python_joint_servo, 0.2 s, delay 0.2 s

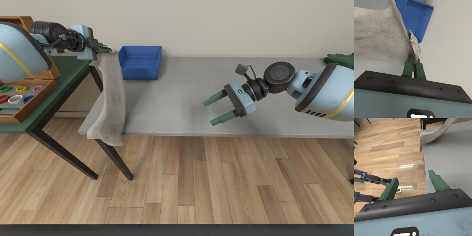R joints 109 50 -89 96 136 -56 -69, 511 -115 184, -10 82 -56, 99 12 1, 80. L joints 119 39 -90 56 -89 33 -81, 812 319 270, 82 -26 -51, 53 0 85, 6. Torso joints 414. Base. Head 0 49. Camera 188 0 518, 66 0 -75, 0 -100 0
right.servo_j([1.910, 0.871, -1.551, 1.676, 2.372, -0.977, -1.201])
right.gripper.move(0.080)
left.servo_j([2.076, 0.674, -1.578, 0.979, -1.550, 0.580, -1.410])
left.gripper.move(0.006)
torso.move(0.414)
base.move(0.000, 0.000, 0.000)
head.move(-0.001, 0.848)

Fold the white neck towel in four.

left.servo_j([2.076, 0.674, -1.578, 0.979, -1.551, 0.579, -1.410])
left.gripper.move(0.007)
head.move(-0.001, 0.845)
